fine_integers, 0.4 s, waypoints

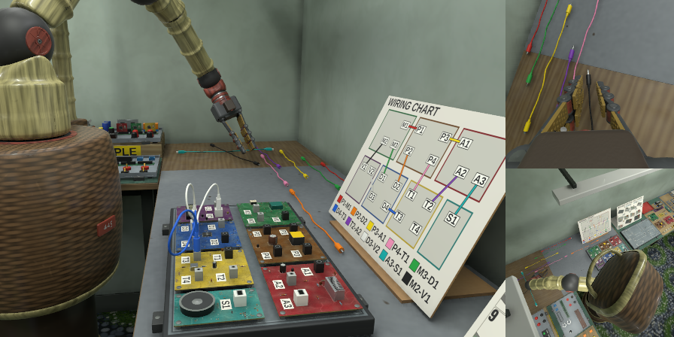R 323 647 863, 55 -18 -82, -66 -69 -30, 24. Base. Camera 711 -701 1160, -25 93 -26, 96 26 1
32268,64676,86251,-26659,12101,-9273,2402,0,0,0

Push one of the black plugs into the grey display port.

33506,64382,84594,-26608,12012,-9174,2402,3,-4,2
